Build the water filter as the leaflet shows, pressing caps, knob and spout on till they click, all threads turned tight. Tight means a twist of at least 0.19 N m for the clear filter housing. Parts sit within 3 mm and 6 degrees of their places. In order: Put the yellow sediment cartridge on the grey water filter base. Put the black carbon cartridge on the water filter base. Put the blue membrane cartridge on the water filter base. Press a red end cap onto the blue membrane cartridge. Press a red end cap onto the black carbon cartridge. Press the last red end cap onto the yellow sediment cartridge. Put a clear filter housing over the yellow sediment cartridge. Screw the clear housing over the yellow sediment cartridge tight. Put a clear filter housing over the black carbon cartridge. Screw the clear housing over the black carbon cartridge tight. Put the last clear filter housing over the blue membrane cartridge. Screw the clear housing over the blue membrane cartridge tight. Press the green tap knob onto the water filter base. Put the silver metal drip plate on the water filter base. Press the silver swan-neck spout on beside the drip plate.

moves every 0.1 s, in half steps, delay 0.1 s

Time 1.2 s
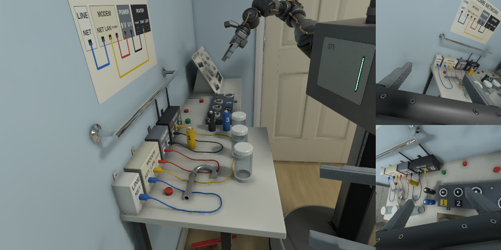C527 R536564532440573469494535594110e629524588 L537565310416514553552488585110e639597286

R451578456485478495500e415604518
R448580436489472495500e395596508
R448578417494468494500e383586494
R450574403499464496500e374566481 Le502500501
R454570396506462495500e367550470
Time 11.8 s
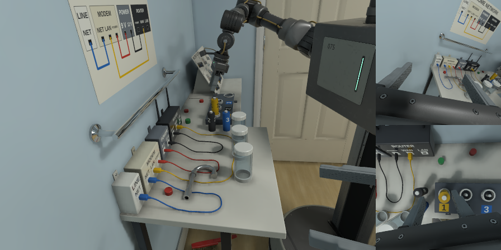C527 R518586508466594500500500600056e567507561 L537565310416514553552489585110e639597286

R472568418501514498500
R473584425500512500500
R481576444500508500500
R491558466500504500500
R496530484
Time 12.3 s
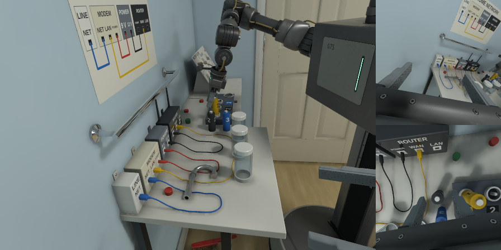C527 R513603492468595503509499600056e549513543 L537565310416514553551488585110e639597286

R499512496
hold
hold
hold
R502522501e495508496
R502546501
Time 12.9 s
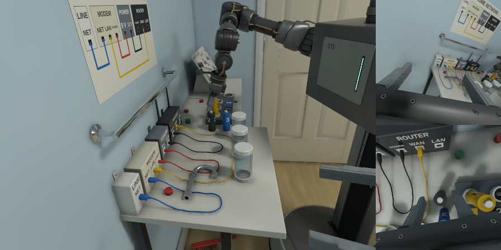C527 R512604492467594503509500600056e548514543 L537565310416514553552488585110e639597286

R502566501
R500570500
R500564500
R500552500
R502530501
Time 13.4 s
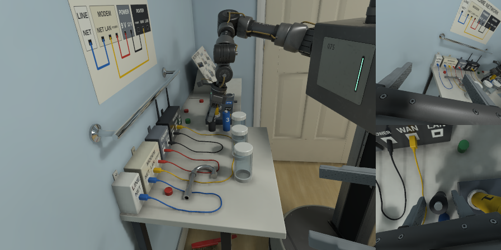C527 R513620491468595503509500600056e544525541 L537565310416514553551488585110e639597286

hold
R500500500
hold
R500498500500502500470
R500500500
R500500500500500500500
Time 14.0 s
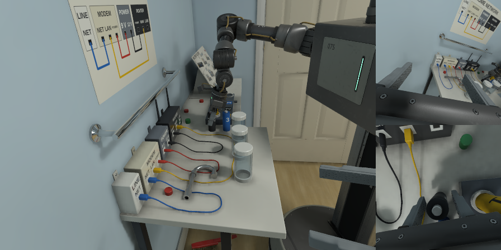C527 R513622492467594503510500600056e543526541 L537565310416514553551488585110e639597286

hold
hold
hold
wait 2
R500478500
R500454500e511460499
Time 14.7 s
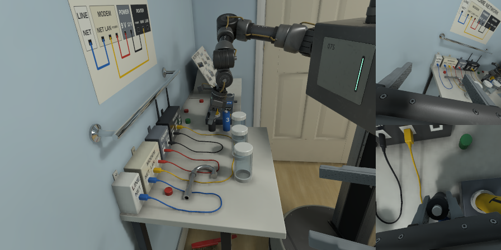C527 R513622492467594503509500600033e543526542 L537565310416514553551488585110e639597286

R500426500
R502412499
R500400500
R500398500500500500500
R500402500
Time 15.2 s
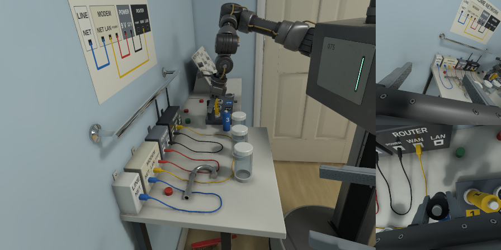C527 R513602492467594503509500600033e550511543 L537565310416514553552488585110e639597286

R500408500e533440502
R500424500e530448499
R500446500e525456495
R500472500
hold
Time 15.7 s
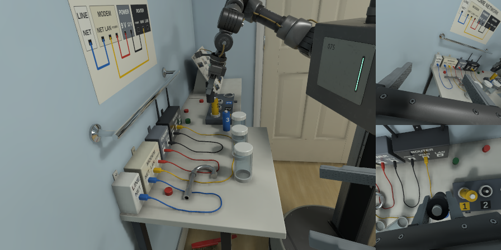C527 R513584492467594503509500600033e556499543 L537565310416514553551488585110e639597286

hold
hold
B500500497
B500500486
B500500471
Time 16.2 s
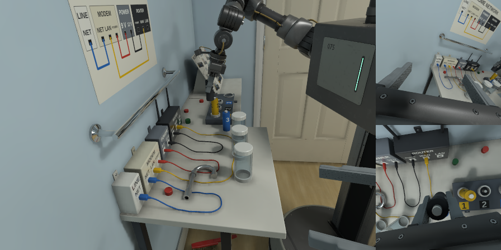C527 R513584492467594503510500600033e557499544 L536565310416514553552488585110e637597286

R501500504 L499498504 B500500455
L498498506 B500500443
R503500505 L498498506 B500500433
B500500427
R502498501 L499500502 B500500424
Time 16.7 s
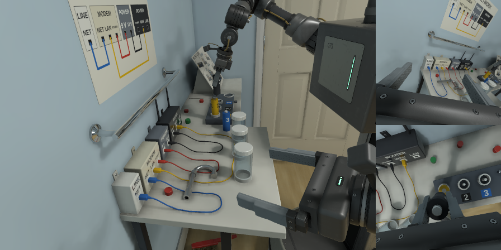C527 R527584516468594509528500596033e583500560 L516565333428514568567488574110e607597291

B500500424
B500500429
B500500436
L501500498 B500500446
L501500496 B500500460
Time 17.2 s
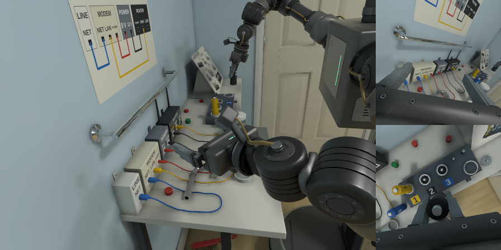C527 R552584544472594517551500586033e616500572 L495565370447514584583489554110e574597305

R499500498 B500500475
L501500496 B500500489
R497500497 L502500494
hold
L501500498
